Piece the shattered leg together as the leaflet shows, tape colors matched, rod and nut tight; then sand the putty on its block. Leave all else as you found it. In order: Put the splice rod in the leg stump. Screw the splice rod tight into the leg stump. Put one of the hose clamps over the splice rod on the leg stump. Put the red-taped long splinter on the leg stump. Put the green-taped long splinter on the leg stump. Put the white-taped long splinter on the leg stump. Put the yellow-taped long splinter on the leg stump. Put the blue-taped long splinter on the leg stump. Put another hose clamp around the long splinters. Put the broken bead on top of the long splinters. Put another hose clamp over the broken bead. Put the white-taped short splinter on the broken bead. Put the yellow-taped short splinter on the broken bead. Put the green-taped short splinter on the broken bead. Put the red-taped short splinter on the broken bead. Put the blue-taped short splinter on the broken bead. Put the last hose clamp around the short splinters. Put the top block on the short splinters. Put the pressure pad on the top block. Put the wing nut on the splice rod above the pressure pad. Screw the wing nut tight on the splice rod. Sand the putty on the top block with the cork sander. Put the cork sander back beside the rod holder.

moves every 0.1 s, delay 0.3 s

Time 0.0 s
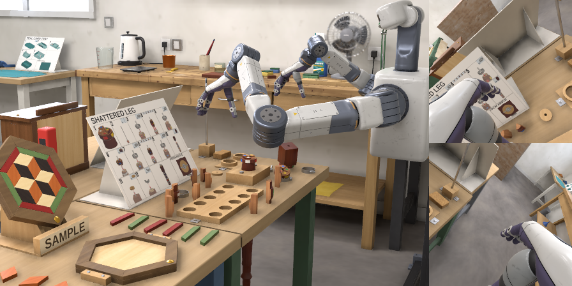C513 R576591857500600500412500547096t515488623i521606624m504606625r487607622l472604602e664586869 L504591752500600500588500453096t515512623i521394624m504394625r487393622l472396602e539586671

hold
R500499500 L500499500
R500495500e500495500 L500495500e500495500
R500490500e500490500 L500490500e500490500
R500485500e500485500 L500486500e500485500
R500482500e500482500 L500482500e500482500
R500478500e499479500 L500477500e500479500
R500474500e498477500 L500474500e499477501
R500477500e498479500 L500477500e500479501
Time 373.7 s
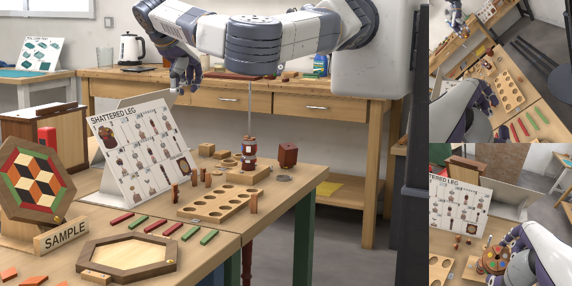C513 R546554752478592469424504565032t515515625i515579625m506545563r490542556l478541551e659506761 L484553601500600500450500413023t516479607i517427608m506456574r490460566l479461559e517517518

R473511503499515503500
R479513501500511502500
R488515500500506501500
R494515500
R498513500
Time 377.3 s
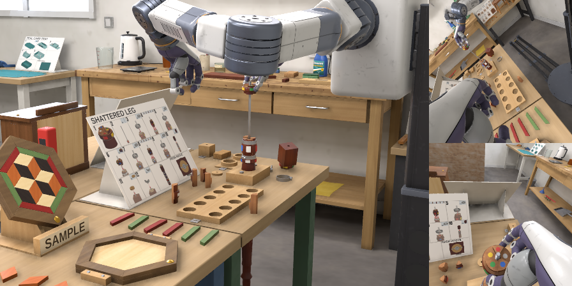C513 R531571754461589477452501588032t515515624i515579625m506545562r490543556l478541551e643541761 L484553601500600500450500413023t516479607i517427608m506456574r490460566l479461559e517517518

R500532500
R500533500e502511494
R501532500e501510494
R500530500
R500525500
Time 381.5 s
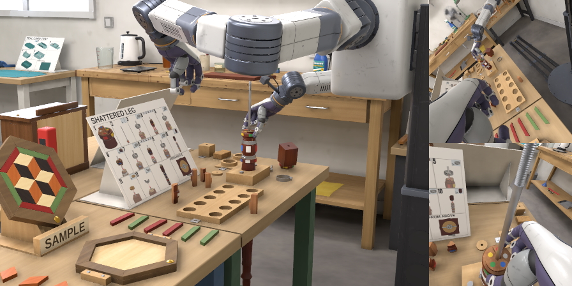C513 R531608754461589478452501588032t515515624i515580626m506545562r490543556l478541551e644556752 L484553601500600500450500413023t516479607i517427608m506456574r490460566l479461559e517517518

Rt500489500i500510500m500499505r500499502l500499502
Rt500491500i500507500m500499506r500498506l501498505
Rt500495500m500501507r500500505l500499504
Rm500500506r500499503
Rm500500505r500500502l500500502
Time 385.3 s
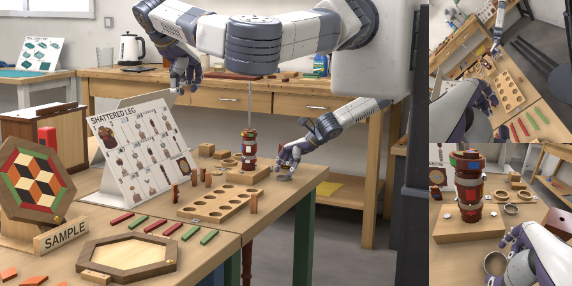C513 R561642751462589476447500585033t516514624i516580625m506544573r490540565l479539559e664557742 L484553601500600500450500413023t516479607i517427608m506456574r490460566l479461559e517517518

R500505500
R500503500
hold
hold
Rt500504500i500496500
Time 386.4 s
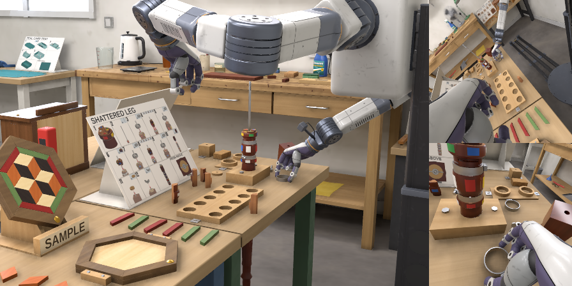C513 R561646751462589476447500585036t516511625i515581626m506544574r490540566l479539560e663560740 L484553601500600500450500413023t516479607i517427608m506456574r490460566l479461559e517517518

Ri500494500
Rt499504500i499494500
Rt499503499i500495499
Rt500509499i501491498m500500498r500500498l500500498
Rt501515498i502486497m500500497r500500497
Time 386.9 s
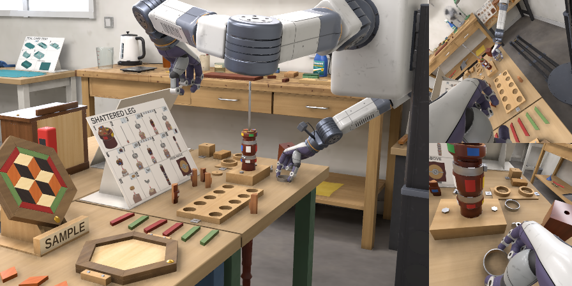C513 R561646751462589476447500585031t516513625i515574626m506544574r490540566l479539560e663560740 L484553601500600500450500413023t516479607i517427608m506456574r490460566l479461559e517517518

Rt501516498m500500497r500500497l501500497
Rt500517498i501485497m500500497r500500497
Rm500500497r500500497l501501498
Rm500500497r500500497l500500498
Rm500500497r500500497l500500498
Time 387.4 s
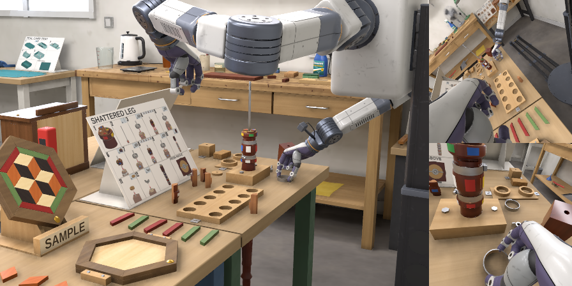C513 R561646751462589476447500585029t516514624i516572626m506544571r490540563l479539557e663560740 L484553601500600500450500413023t516479607i517427608m506456574r490460566l479461559e517517518

R500500501
R500495501m500500497r500501497l500501498
R500490500t501514498i502487497m500500497l500501498
R499486500t501509499i502491498l500501498
R499486499t501508499i501493499m500501499r499501499
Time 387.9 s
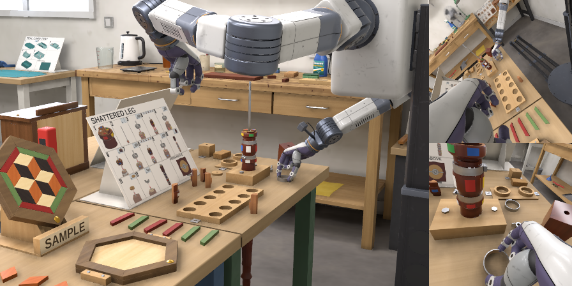C513 R561646751462589476447500585029t515514625i515572626m506544567r490540559l479540554e663560740 L484553601500600500450500413023t516479607i517427608m506456574r490460566l479461559e517517518

R500489499i501492499r499502500
R500491501t501511499i501490498r500502499
R496487508501499500500t501512499i501488498
R492480516503499500500t501513498i501487497m500500499l500501499e494484516
R488471522505498500500t501515498i502486497
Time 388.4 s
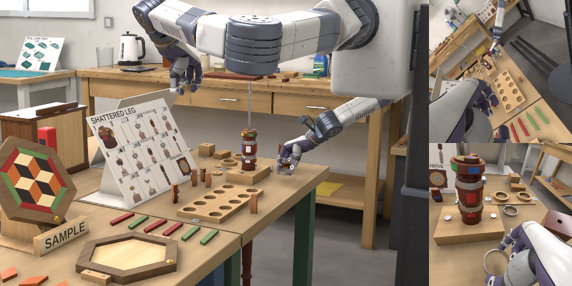C513 R561640751462589476447500585030t515514624i515573626m506545564r490542557l478541552e664556742 L484553601500600500450500413023t516479607i517427608m506456574r490460566l479461559e517517518

R486464525506497499500t501516498i502484497
R485458526507497499500
R485456525507497500500i502484496
R485455523507497500500t501514498i502487497
R484454521506498500500t501509499i501491498
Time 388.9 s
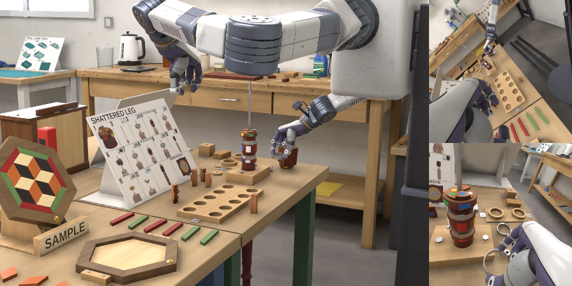C513 R555623762463591483444493583029t515514624i515572626m506545563r490543556l478542551e661544752 L484553601500600500450500413023t516479607i517427608m506456574r490460566l479461559e517517518

R484453518506498500500t501508499i501492498
R484453515505498500500t501510499i501490498
R483452512504499501500t501512499i501489498
R482452509503499502500t501514499i501488498
R481452506501499503500t501515498i501486497
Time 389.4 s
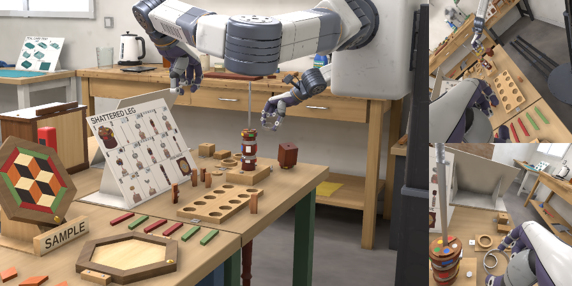C513 R547600773464593491441484579030t515514624i515572625m506545563r490543556l478542551e657531759 L484553601500600500450500413023t516479607i517427608m506456574r490460566l479461559e517517518

R481453503500499503500t501516498i502484497
R480452499499498503500
R481453494497496503500
R482457487495494502500
R485462480493493501500t501514498i501486497
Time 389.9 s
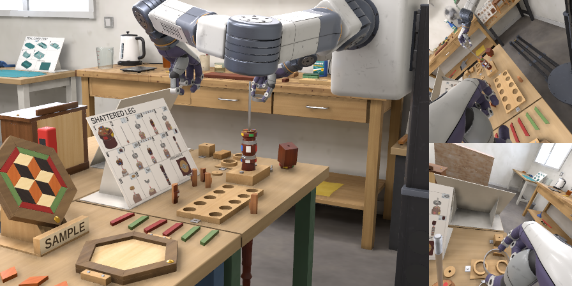C513 R538577775460591493440480578029t516515624i515572626m506545563r490543556l478542551e655526761 L484553601500600500450500413023t516479607i517427608m506456574r490460566l479461559e517517518

R489471474492491498500t501509499i501490498
R494481471492490496500t501511499i501488498
R497489472492489495500t501513498i502487497
R499494476493490495500t501515498i502486497
R500497482494493496500t501516498i502484496
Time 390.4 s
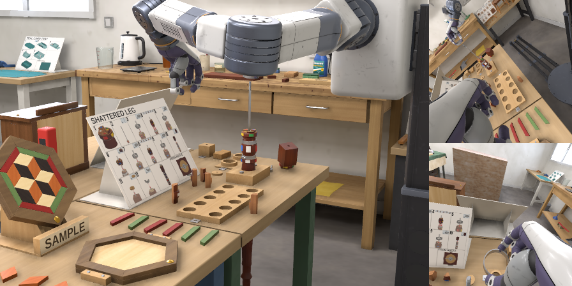C513 R530558766462590478431488571029t516514624i515572626m506545563r490543556l478542551e650527763 L484553601500600500450500413023t516479607i517427608m506456574r490460566l479461559e517517518

R501500486496495497500
R501508493
R501517497
R500526500e504500499
R500532501e503503498
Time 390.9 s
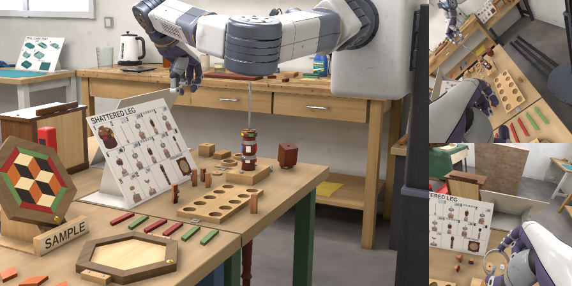C513 R530556755472589465422500562029t516514624i515572625m506545563r490543556l478542551e645530764 L484553601500600500450500413023t516479607i517427608m506456574r490460566l479461559e517517518

R500539501
R500545500
R500547500
R500545500500500500500
R500542500
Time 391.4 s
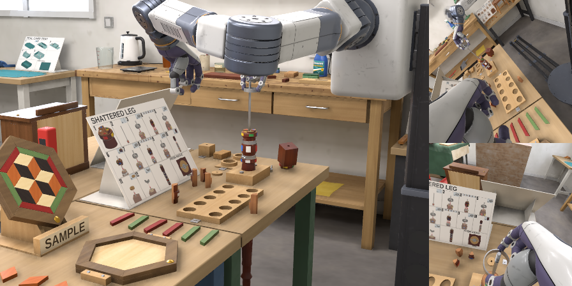C513 R530572755472589464421500562029t516514624i515572625m506545563r490543556l478542551e647532763 L484553601500600500450500413023t516479607i517427608m506456574r490460566l479461559e517517518

R500537500
R500531500
R500524500500500500500
R500517500
R500512500
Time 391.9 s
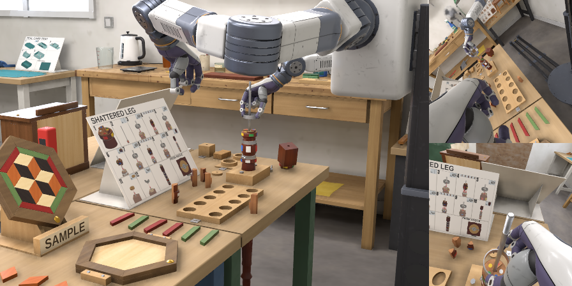C513 R530594754472589464421500562029t516514624i515572625m506545563r490543556l478542551e646541760 L484553601500600500450500413023t516479607i517427608m506456574r490460566l479461559e517517518

R500506500
R500502500
hold
hold
R499501501501500499500
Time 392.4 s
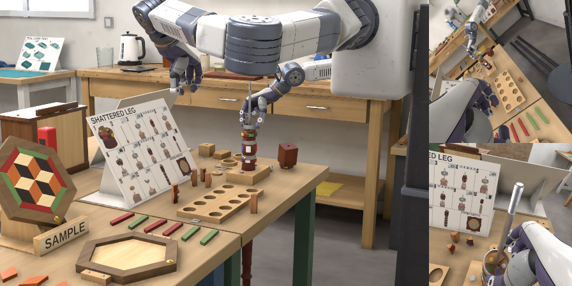C513 R530601754472589464421500562029t516514624i515572625m506545563r490543556l478542551e645545759 L484553601500600500450500413023t516479607i517427608m506456574r490460566l479461559e517517518

R499502502502500498500
R499503502
R499503501
R499502500501500500500
R499501501
R499501500
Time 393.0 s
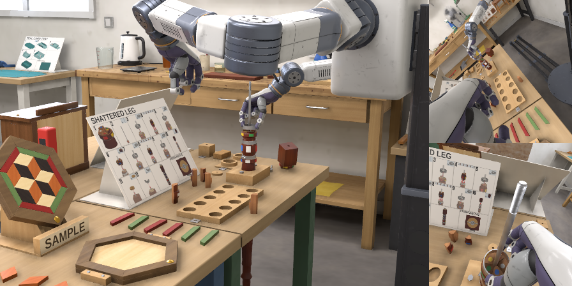C513 R530601755474590466421501562029t516514624i515572625m506545563r490543556l478542551e645546758 L484553601500600500450500413023t516479607i517427608m506456574r490460566l479461559e517517518

R500502500
hold
R501501499
R501501499
hold
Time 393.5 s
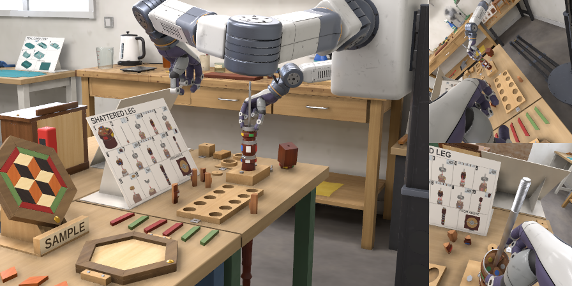C513 R530602755474590466421500562029t516514624i515572625m506545563r490543556l478542551e644547758 L484553601500600500450500413023t516479607i517427608m506456574r490460566l479461559e517517518

R500501501
hold
R500502501
hold
R500502500
R499502499
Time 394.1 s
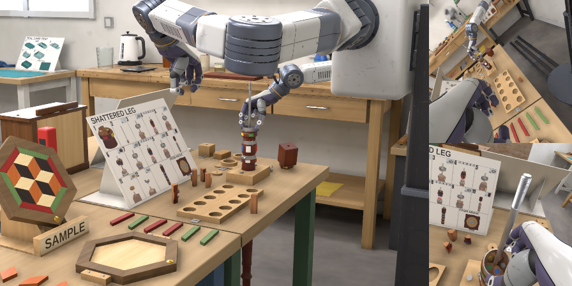C513 R530603755474590466421500562029t516514624i515572625m506545563r490543556l478542551e644547758 L484553601500600500450500413023t516479607i517427608m506456574r490460566l479461559e517517518

R499503499
R500503500
R500503500500500499500
R501503500500500498500
R500503500500500498500
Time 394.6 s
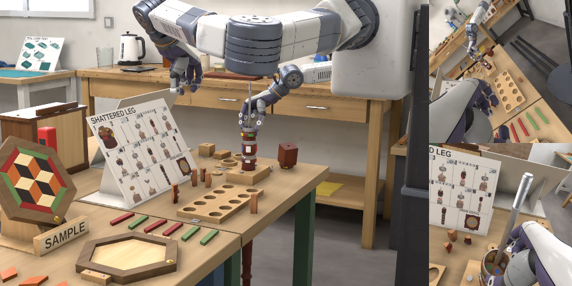C513 R530603755473590467421500562029t516514625i515571625m506545563r490543556l478542551e644547758 L484553601500600500450500413023t516479607i517427608m506456574r490460566l479461559e517517518

hold
hold
hold
R501501500
R501498500
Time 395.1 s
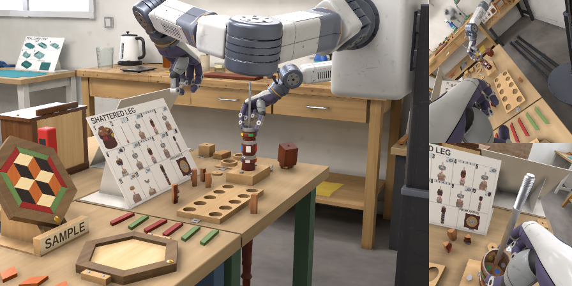C513 R530603755475591467421501562029t516514625i516571625m506545563r490543556l478542551e644547758 L484553601500600500450500413023t516479607i517427608m506456574r490460566l479461559e517517518

R500495500
R500493500
R500493500
R500494500
R500496500
hold
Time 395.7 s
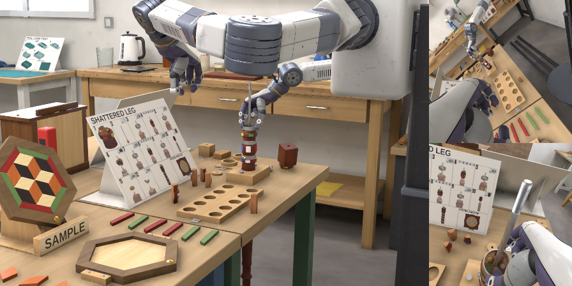C513 R530602755475591467421501562029t516514625i515571625m506545563r490543556l478542551e644546758 L484553601500600500450500413023t516479607i517427608m506456574r490460566l479461559e517517518

hold
hold
R500502500499500501500
R500504500497500503500
R500504501497500504500
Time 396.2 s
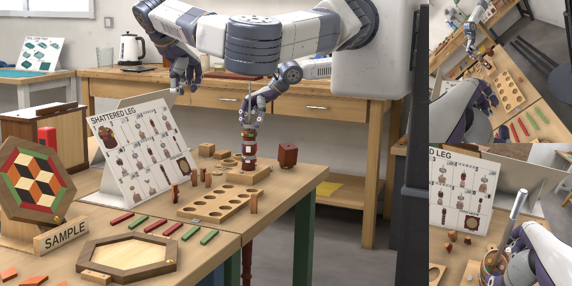C513 R530600755475591467421501562029t516514625i515571625m506545563r490543556l478542551e644545759 L484553601500600500450500413023t516479607i517427608m506456574r490460566l479461559e517517518

R500504501498500503500t502516498i501486497
R501504500
R500504500
hold
R498501500
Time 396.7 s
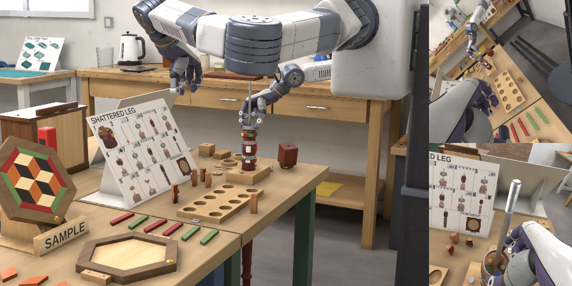C513 R530602755471588463421500562029t516514625i515571625m506545563r490543556l478542551e645546758 L484553601500600500450500413023t516479607i517427608m506456574r490460566l479461559e517517518

R499501500t500517498
hold
R500501500
R500501499
hold
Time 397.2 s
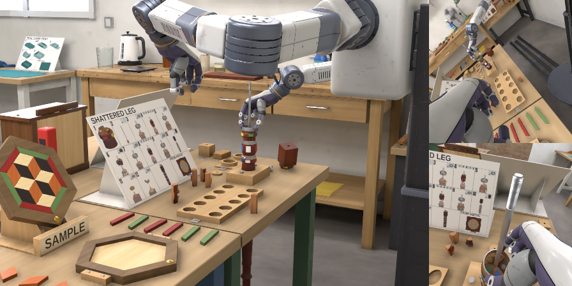C513 R530603755471588463421500562029t516514625i514572625m506545563r490543556l478542551e645546758 L484553601500600500450500413023t516479607i517427608m506456574r490460566l479461559e517517518

R501501499
R501501500
R500501501
R500501502t500514498i502487497
R500502501t500509499i501492499
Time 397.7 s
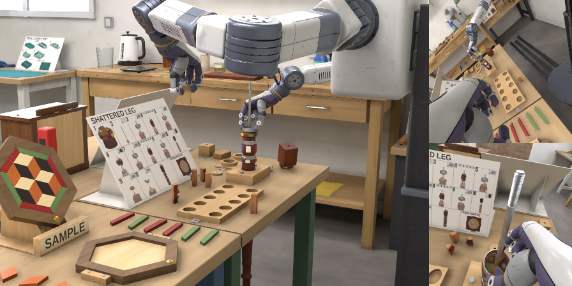C513 R530603755471588463421500562029t516514625i514572625m506545563r490543556l478542551e645547758 L484553601500600500450500413023t516479607i517427608m506456574r490460566l479461559e517517518

R500501500
R499501499t500510499i501491499
R499501499t501512499i502488498
Rt500508499i501492498
R500501500500500499500m500500501r500500501l501499501
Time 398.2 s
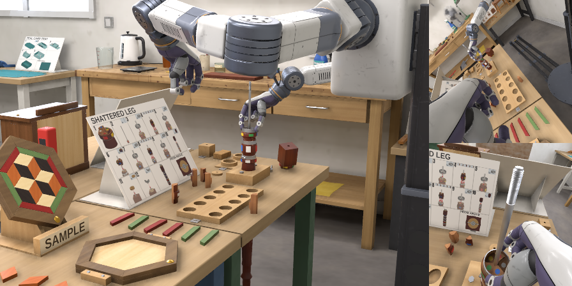C513 R530604755471588463421500562030t515514625i514573626m506545563r490543556l478542551e645547758 L484553601500600500450500413023t516479607i517427608m506456574r490460566l479461559e517517518

R500501500500500498500m500500502
Rt500509499i501491499
Rt501511499i502489498m500501500r499500500
Rt501513499i502488498m500500499r499500499l500501499
Rt501514498i502486497
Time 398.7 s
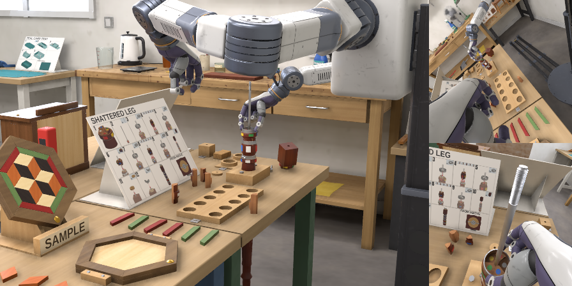C513 R529604755472589463421501562030t515514624i515572625m506545564r490543557l479541552e644547758 L484553601500600500450500413023t516479607i517427608m506456574r490460566l479461559e517517518

Rt501515498i501485497m500500499
Rt501516498
hold
R500501500
hold
hold
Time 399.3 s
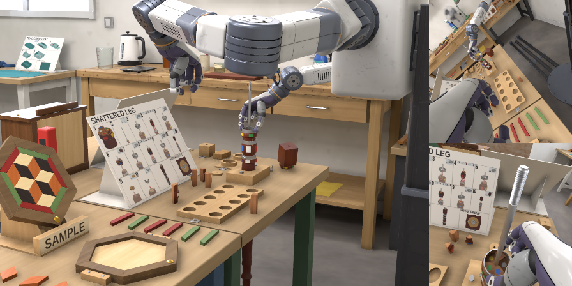C513 R529604755473589463421501562029t515514624i515572625m506545563r490543556l478542551e644547758 L484553601500600500450500413023t516479607i517427608m506456574r490460566l479461559e517517518

Rt500508499i501492499
Rt499500500i500499500
Rt500498500i500502500
Rt500496500i500504500
Rt500491500i500513500m500499503r500499502l500499501
R500500500t500491500i500513500m500499506r500498504l500500503
Rt500497500i501508500m500498507r500499503l500499503
Rt500501500m500500506r501497504l501498506
Rm500500505r500499505
Rl500500503
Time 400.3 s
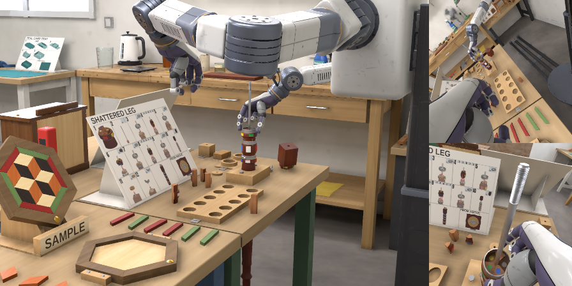C513 R530605755473589463421501562044t515506625i514585626m506544566r490542558l478541552e644548758 L484553601500600500450500413023t516479607i517427608m506456574r490460566l479461559e517517518

Rt500501500r500501503l500500502
Rm500500501
hold
R500499500r500500501
R501494501
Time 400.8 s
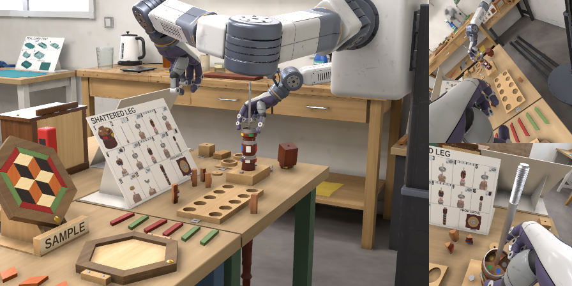C513 R530605755473589463421501562043t515507624i515587626m506544574r490540565l478540559e644547758 L484553601500600500450500413023t516479607i517427608m506456574r490460566l479461559e517517518

R503488503
R507486510
R511487516
R513490518
R512493515
R509496511
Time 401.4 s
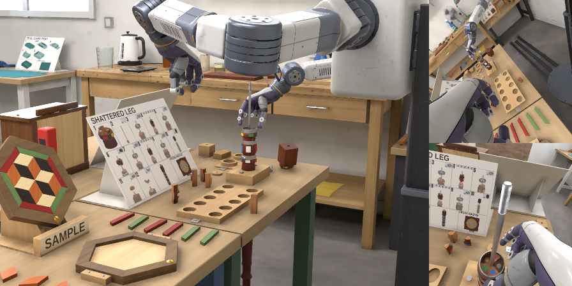C513 R531600758473589464421501562043t515507624i515587626m506544574r490540566l478539559e646544759 L484553601500600500450500413023t516479607i517427608m506456574r490460566l479461559e517517518

R506496507501499500500
R505490504504496498500
R507483503507492496500
R512473505511487494500
R519466506514483492500
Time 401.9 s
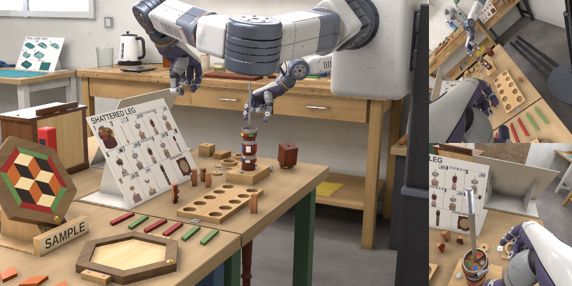C513 R536597764473589464421501561043t515507624i515587626m506544574r490540566l478539559e650536761 L484553601500600500450500413023t516479607i517427608m506456574r490460566l479461559e517517518

R526462506515481490500
R531463505514482490500
R535466505513483491500
R538468504511484491500
R540471501508485491500
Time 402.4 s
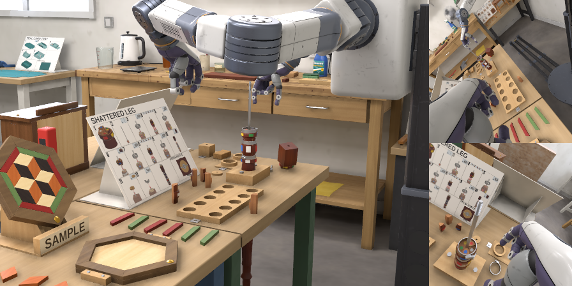C513 R546581767493598481408501538043t515507624i515587626m506544574r490540566l478539559e653523763 L484553601500600500450500413023t516479607i517427608m506456574r490460566l479461559e517517518

R541473498507485492500
R542475494505485494500e521447476
R544477491504486495500e524455471
R544479487502486496500
R544482483500485497500
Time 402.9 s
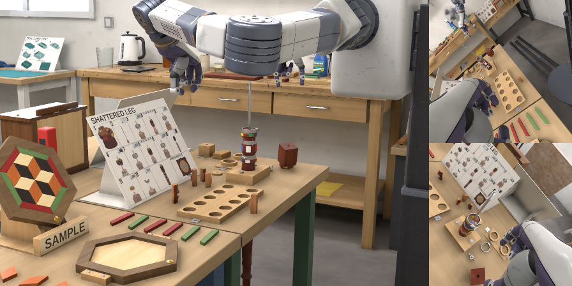C513 R567566769511599499401511512043t515507624i515587626m506544574r490540566l478539559e663494757 L484553601500600500450500413023t516479607i517427608m506456574r490460566l479461559e517517518

R541486478498484500500
R537489475497484502500
R530491474497485504500
R524493475496486505500
R518496477496488506500
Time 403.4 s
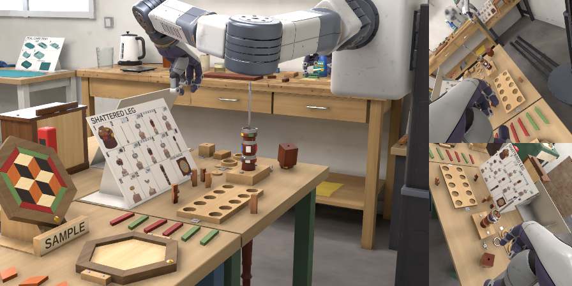C513 R590556760513599505402514486043t515507624i515587626m506544574r490540566l478539559e677477741 L484553601500600500450500413023t516479607i517427608m506456574r490460566l479461559e517517518

R513498479497490505500
R508498484497492504500
R505498488498494504500
R502499494
R501500498
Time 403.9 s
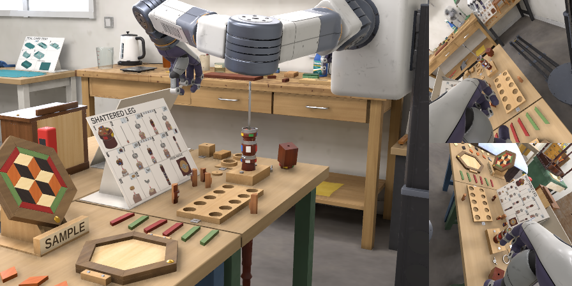C513 R600553748503600502407503464043t515507624i515587626m506544574r490540566l478539559e690480727 L484553601500600500450500413023t516479607i517427608m506456574r490460566l479461559e517517518

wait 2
B500499500
B500491500
B500477500
B500462500
B500452500
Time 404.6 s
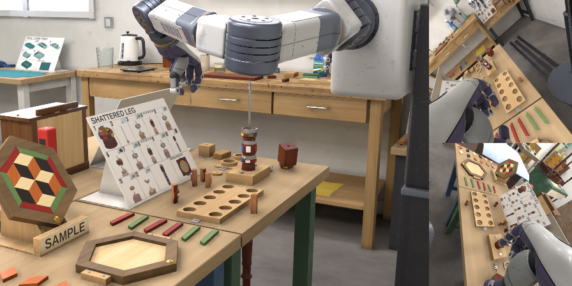C513 R601553745500600500408500461043t515507624i515587626m506544574r490540566l478539559e692482724 L484553601500600500450500413023t516479607i517427608m506456574r490460566l479461559e517517518

B500446500
B500447500
B500453500
B500465500
B500481500
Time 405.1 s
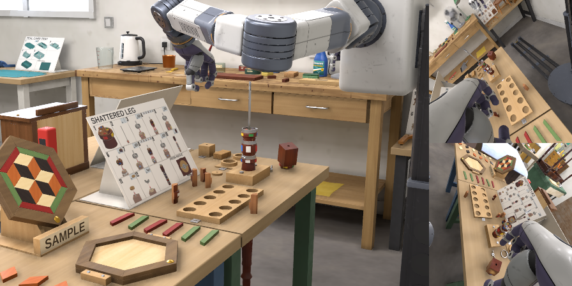C513 R611553764500600500408500461043t515507624i515587626m506544574r490540566l478539559e702482743 L494553620500600500450500413023t516479607i517427608m506456574r490460566l479461559e527517537

B500495496
B500501485
B500502469
B500501454
B500500442
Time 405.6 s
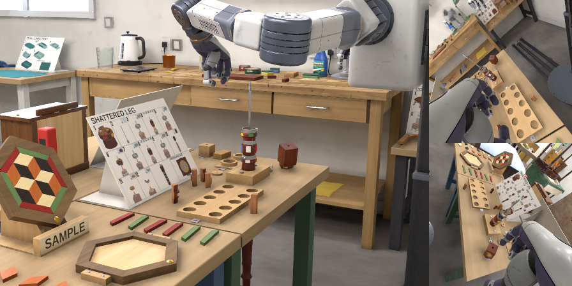C513 R619553779500600500408500461043t515507624i515587626m506544574r490540566l478539559e710482757 L502552635500600499450499413023t516479607i517427608m506456574r490460566l479461559e534517552

B500499436
B500499436
B500499440
B500500450
R499500499 B500500463
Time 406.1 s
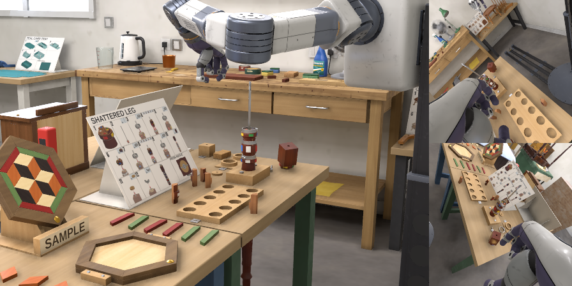C513 R640553778500600500402500478043t515507624i515587626m506544574r490540566l478539559e726482740 L499553658500600500435500424023t516479607i517427608m506456574r490460566l479461559e516517570

B500500480
hold
hold
hold
hold
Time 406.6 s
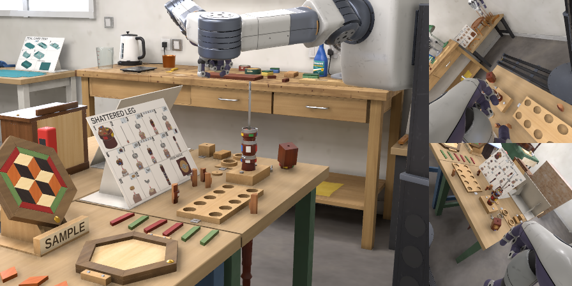C513 R660553774500600500400500495043t515507624i515587626m506544574r490540566l478539559e738482723 L500553679500600500423500436023t516479607i517427608m506456574r490460566l479461559e502517590

hold
hold
Lt500501501i500499502m500500501
Lt501505508i500493510m500499511
Lt503516516i501480517m499486535
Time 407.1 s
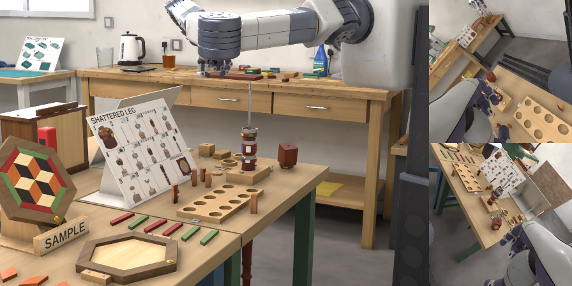C513 R659553774500600500400500495043t515507624i515587626m506544574r490540566l478539559e738482723 L500553679500600500424500435023t516479607i517427608m506456574r490460566l479461559e503517590

Lt500526515i504475514m499463546
Lt499525508i507479505m501443536
Lm502453515
Lt498507499i503496499m501473502
Lt498503499m500490499
